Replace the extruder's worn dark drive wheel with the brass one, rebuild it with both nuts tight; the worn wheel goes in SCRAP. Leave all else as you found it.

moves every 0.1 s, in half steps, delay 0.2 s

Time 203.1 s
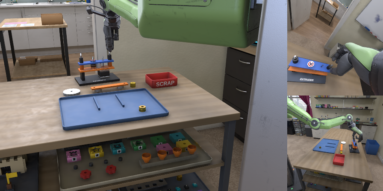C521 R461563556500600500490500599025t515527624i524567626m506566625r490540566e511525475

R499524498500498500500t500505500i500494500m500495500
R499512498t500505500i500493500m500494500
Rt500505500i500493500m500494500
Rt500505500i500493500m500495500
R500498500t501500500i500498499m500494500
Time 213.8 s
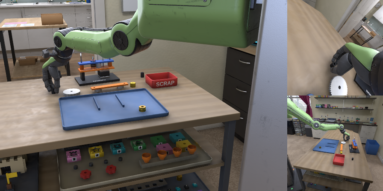C521 R412591512500600500428500570019t514529624i524564625m506562624r490541559e488533452

R500498500i500499500
R500488500
R500474500r500500501
R506456505500504500500
R514442515500506500500t500496500i500504500m500504500
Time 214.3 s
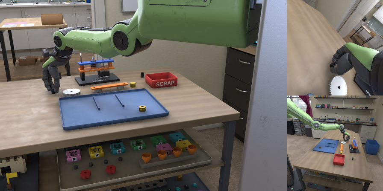C521 R412590512500600500428500570020t515530624i524564625m506564625r490540565e488533452

R530436533500512500500t500488500i500512500m500512500
R548438551502518499500
R557440560502522499500
R558440564500524497500
R557438562500522497500
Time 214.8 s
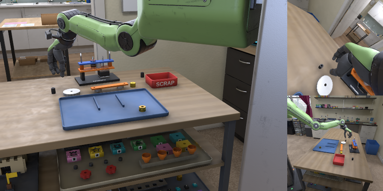C521 R420574520501600501437500578041t515519624i524575625m507575625r490540566e494533458

R556442561502522499500
R561462564500522497500
R567478572500524497500
R564490569500522497500
R556492558502516499500
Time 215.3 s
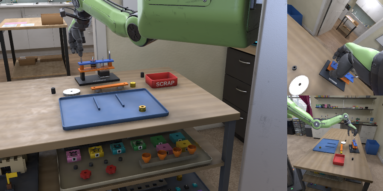C521 R434560536503600501453500589043t515518624i524576625m507576625r490540566e498528466

R538502537502510499500
R520510520502506499500
R510508507
R504502502
hold
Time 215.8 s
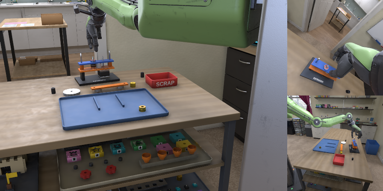C521 R446560549504600501466501594043t515518624i524576625m507576625r490540566e502523472

hold
R500500500
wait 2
R499502498502496499500
R499506498502494496500
R499520498502492496500
R500536500500494497500
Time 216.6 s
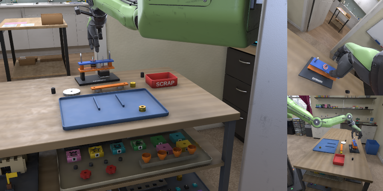C521 R447561550505600502465500594043t515518624i524576625m507576625r490540566e503524472

R500552500500496497500
R500554500500496500500t500505500i500496500m500495500
R499542498t500506500i500495500
R499526498500498500500i500495500m500495500
Rt500504500i500495500m500495500
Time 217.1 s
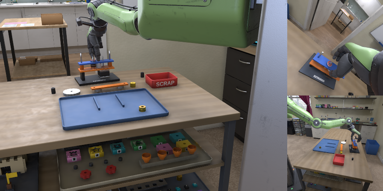C521 R447572550507600503460500592039t515520624i524574625m506574625r490540566e503525471

R500502500t500504500i500495500m500495500
Rt500504500i500495500m500494500
Rt501502500i499499500m500499500
Rt501506498i499498499m500497498r500500499
Rt501511497i499496498m499496497r500500497
Rt501512497i499495499m499495498
R499498498i500494499m500494498r500500497
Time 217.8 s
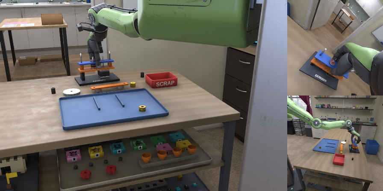C521 R447574550507600503460500591029t515524625i524568626m507568626r490540566e502525471

R499490498r500500497
R500480500
R500472500502500499500r500500497
R500468500
R500470500i499495499r500501497
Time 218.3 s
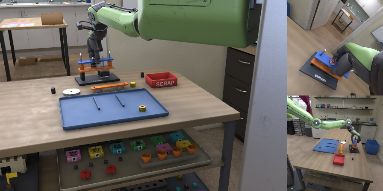C521 R447572550507600503460500592028t515525624i524568625m507568625r490540561e503525471

R500468500
R500468500
R500468500499500498500r500501498
R500466497
R501462494500502500500
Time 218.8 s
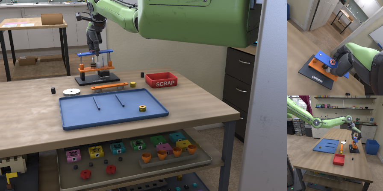C521 R446563550508600504460500592028t515525624i524568625m507568625r490541557e502523472

R505472484
R509486468500504500500
R516500448500504500500
R520510433
R523522418
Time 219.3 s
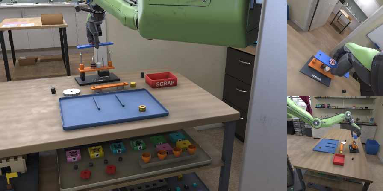C521 R448556545508600503462500592028t515525624i524568625m507568625r490542556e506529470

R526530411
R526536408498496501500
R525542406498494501500
R525546406497490500500
R523548408497486500500
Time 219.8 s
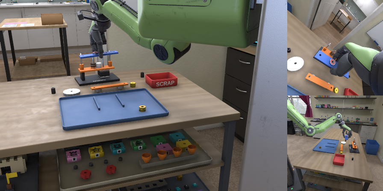C521 R454562524508600504461499592028t515525624i524568625m507568625r490542556e517542462

R523552410498482501500
R522554413498480501500
R521558422497480500500
R516560435498480501500
R508556461500486500500
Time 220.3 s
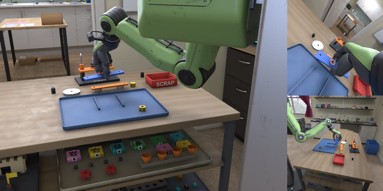C521 R462577498506600504447500585028t515525624i524568625m507568625r490542556e536557443

R502548486500492500500t500508498i499496499m499496499r500501500
R498536497t500503500i500499500m500499500
R497522500499498498500t500499500i500501500m500501500r500499500
R499508498t500498500i500502500m500502500r500499500
Rt500497500i500504500m500503500
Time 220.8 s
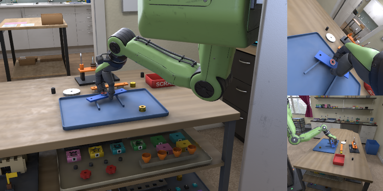C521 R464590491506600504439500579029t515524624i524568626m507568625r490543556e540559436

Rt500496500i500504500m500504500
Rt500497500i500504500m500504500r500500502
Rr500499505
Rr500499505
Rr500499506
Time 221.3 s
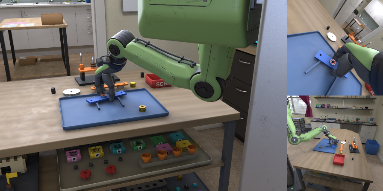C521 R464591491506600504439500579039t515520624i524574626m507573625r490542557e540559436

Rr500499505
R500498500
R500488500501502502500r500500502
R498474501501504502500
R496456511500508500500r500500501
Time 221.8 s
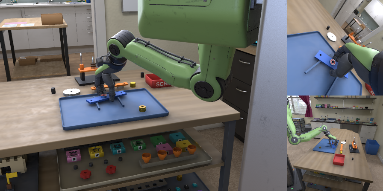C521 R464590491506600504439500579040t515520624i524574626m507574625r490540565e540559436

R491444524500512500500t500504500i500496500m500496500
R482440549498518501500t501504500i500497500m500498500
R474442572498524501500t500502500i500497500m500497500
R471448584498524501500t500502500i500498500
R472450589500522503500t501507499i499496499m500496499r500500498
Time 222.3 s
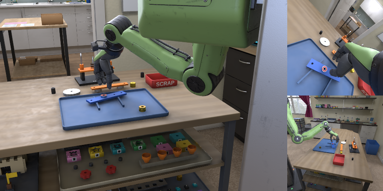C521 R461577499505600503449500586034t515523624i524571626m507572625r490540566e531555447

R473452590500520503500t500501500i500498500m500499500r500501500
R471456592500518503500i500501500r500500501
R470460593501514504500i500502500r500500501
R471464592501510504500i500501500
R472470589500506503500t500499500
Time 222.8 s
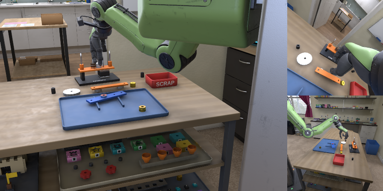C521 R452564523503600500467501594030t515525624i524569625m507570625r490540566e515541462

R474478582500502503500
R479490568
R484500552502500503500
R490508533502498503500
R495512516
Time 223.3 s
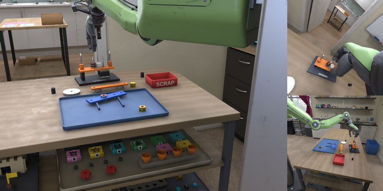C521 R445558543501600499470501596031t515524624i524570625m507570625r490540566e504527470

R499508506
hold
R500500500
hold
hold
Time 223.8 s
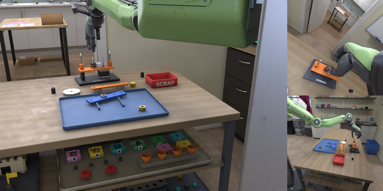C521 R444560548500600500470500595031t515524624i524570625m507570625r490540566e502523472

R500512500
R501526502
R501542502500498500500
R500552500
R499554498500496500500
R499548498t500504500i500496500m500496500
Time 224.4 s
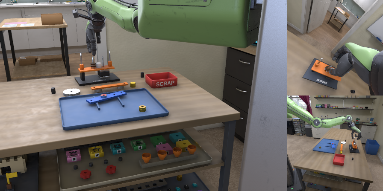C521 R444567549500600500469500595031t515524624i524570625m507570625r490540566e502525471

R500534500500498500500i500495500m500495500
R500520500t500504500i500495500m500495500
Rt500504500i500495500m500495500
Ri500495500m500495500
Rt500504500i500495500m500495500
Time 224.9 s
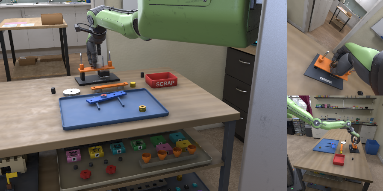C521 R444577548500600500467500594022t515528624i524565625m507565625r490540566e501525470

R500500500t500499500i500499500m500495500
Rt500501500i500499500m500499500
Rt500506499i499497499m500498499r500500499
Rt501511497i499495498m499497498r500500497
R500498500t501509498i499496499
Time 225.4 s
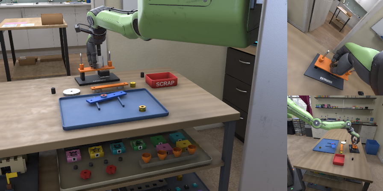C521 R444577549500600500467500594017t515529625i524561626m507560626r490540566e501525470

R500490500t501509498i500495499m500496498r500500497
R500480500r500500497
R502472499500502500500
R500470500i499494498r500500497
R500470500500502500500t501510497m499495498
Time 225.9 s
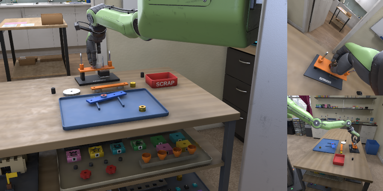C521 R444573549500600500468500595015t515530624i524561626m507560625r490540561e502525470

R500468500t501511497r500501497
R500466500500502500500t501512497i498494498
R500462500r500501498
R503460498500502500500r500501498
R508460497500504500500i499493498
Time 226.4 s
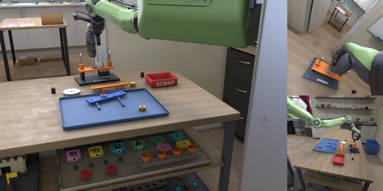C521 R444564549500600500469500595014t515531624i524561626m506559625r490541557e502524471

R524472495500510500500
R546486491500516500500
R570498487502524499500
R590506483503530500500
R596514481503534500500
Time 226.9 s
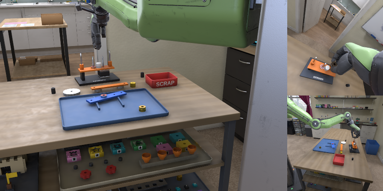C521 R451558547500600501479499598014t515531624i524561626m506559625r490542556e506526472

R596520481502536499500
R591522484502536499500
R588524484502536499500
R584524485502536499500
R579524486502536499500
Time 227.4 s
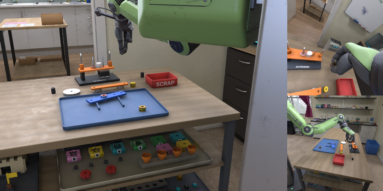C521 R477562543500600503511497599014t515531624i524561626m506559625r490542556e527536471

R574524485502534499500
R569524486500534497500
R564524489500536497500
R560524490502536499500
R557524490502536499500
